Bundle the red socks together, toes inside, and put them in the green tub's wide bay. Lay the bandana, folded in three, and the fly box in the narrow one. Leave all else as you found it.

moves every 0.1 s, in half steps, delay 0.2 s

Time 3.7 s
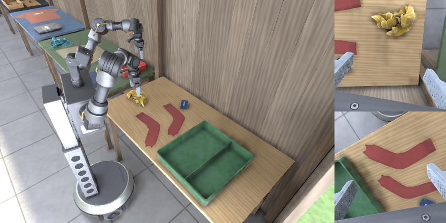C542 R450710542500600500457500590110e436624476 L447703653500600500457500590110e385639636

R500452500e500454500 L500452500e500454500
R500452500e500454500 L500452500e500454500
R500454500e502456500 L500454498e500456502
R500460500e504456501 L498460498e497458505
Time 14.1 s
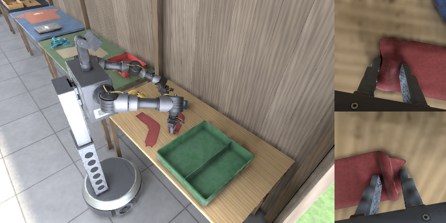C542 R514815549500600501461501408024e514706502 L508814624521597513555499416024e440716622

R500502500497500501490 L497506505501500503495
R498502499499500502494
R499502497499500502495
hold
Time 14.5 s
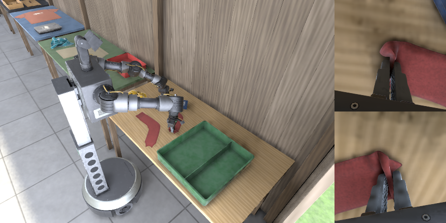C542 R514815549501600500461500408005e514706502 L508814624521597513555499416005e440716621

hold
hold
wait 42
R498460503 L498464499
R497418505 L497424493
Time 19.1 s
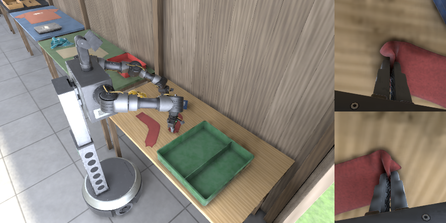C542 R514815549500600500461500408004e514706502 L508814624521597513555499416004e440716621

R493396503500496500500 L489398484498496503500
R486406489500494500500 L472404470494494506500
R479422477500490500500e507442471 L458418459492490509500
R478434467500488500500 L449432450490488512500
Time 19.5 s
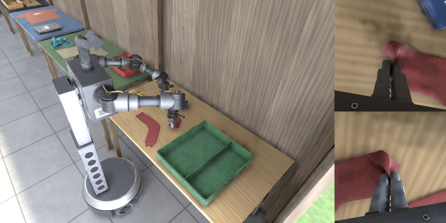C542 R513798549500600500463500407004e515695498 L505799621518598512557500418004e440703629

R477444459499484502500 L440442445488486516500
R474450455499484502500 L432448442488484516500
R470460457499484502500 L431458444488484516500e496466517
R468472461500486500500 L432470447489486514500e497464512
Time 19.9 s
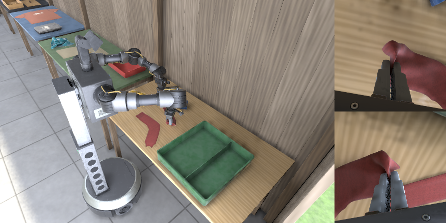C542 R509788543500600500471500404004e516688492 L496788612511599507563499422004e439696633

R467494467500490500500 L437490457491488513500e498482511
R463512472500492500500 L441510467494492510500e493508515
R454532475 L441530474e490526520
R447540478 L440540478497498501500e487530525
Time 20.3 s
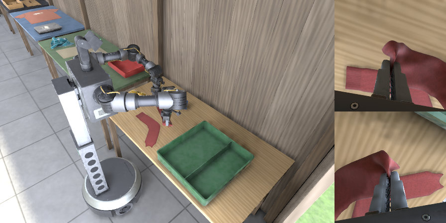C542 R501785534500600500480501402004e516685484 L481785602501600501570500429004e438691637

R437550476497500501500 L431552482e488538523
R434548474 L430548483
R432552473 L430552483499500502500
R436556473 L433554486
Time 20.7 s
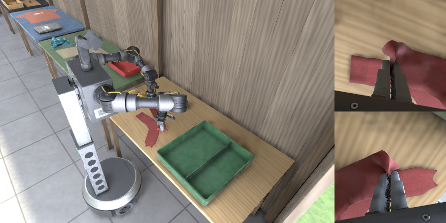C542 R491793531500600500481500402004e516690485 L470793598501600500570499429004e436696641

R441558474 L435558487
R443556473e494560510 L438556489
R447552475e495554508 L442552491
R453544477e490556501 L449544491
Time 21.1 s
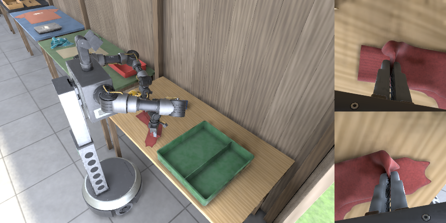C542 R479804525500600499481500402004e515702487 L457804595500600499570499429004e433705644

R469526485e492542495 L468528494
Re495522492 L487510499
R500500500
hold
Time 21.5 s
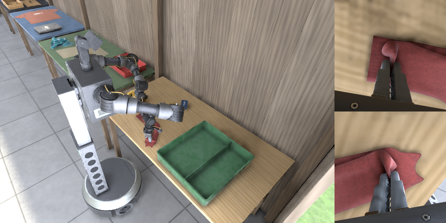C542 R471812521500600500481500402004e514712488 L449812594500600499571499429004e431713645

hold
L500498500
hold
L500496500
hold
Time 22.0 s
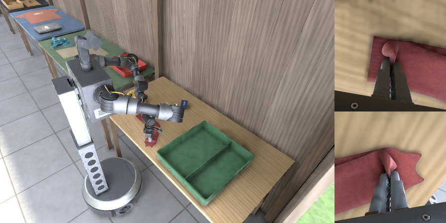C542 R471812522500600500481500402004e513713487 L449812594500600499570499429004e431713645

hold
L500498500
hold
hold
R498498499500500500526 L500498500500500500526
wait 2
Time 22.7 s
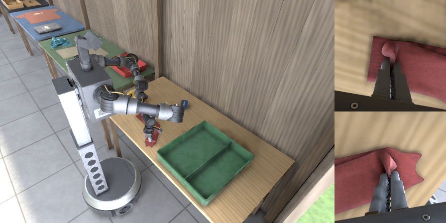C542 R471812522500600500481500402004e513713487 L449812594500600499570499429004e431713645

hold
hold
hold
hold
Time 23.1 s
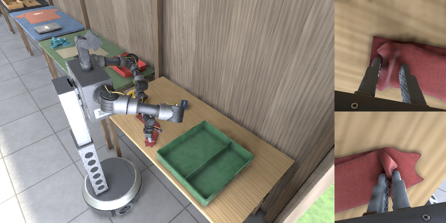C542 R471812521500600500481500402015e513713487 L449812594500600499570499429030e431713645

hold
R499490490500500500516 L488488516503496499540
R495478471 L469470544503490499540
R495472463 L457454567503480499540
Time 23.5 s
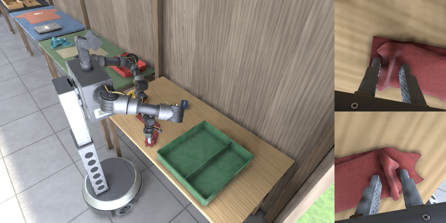C542 R471812521500600500481500402037e513713487 L449812594500600499571500429030e431713645

R494474472 L460448577503472499540
R499478487 L466448578504466500540
R502480497 L475448576504462500536e462448556
R504482500 L477446576507460500500
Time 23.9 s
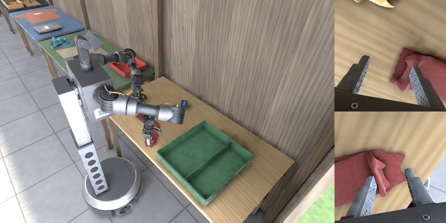C542 R470807515500600500481500402046e514710482 L441802609501600502582501443078e423706659

R504484500 L476446575507460500500e464432546
R503484499 L476446575507460500500e461432542
R501484498e498492499 L475446576504460500500e454436542
R502482501e503484502 L475448576504460500500
